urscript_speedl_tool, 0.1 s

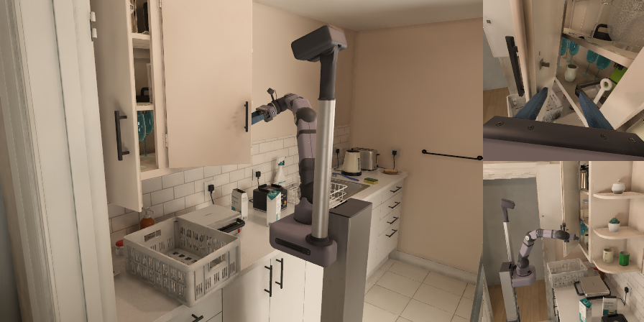R -7 173 1593, -88 40 -27, -30 -2 95, 80. Camera 782, 0 21 98, 100 0 0

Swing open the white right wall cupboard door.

speedl(in_tool([0.087, -0.102, 0.060, 0.03, 0.12, -0.02]), a=5)
rq_move(17)
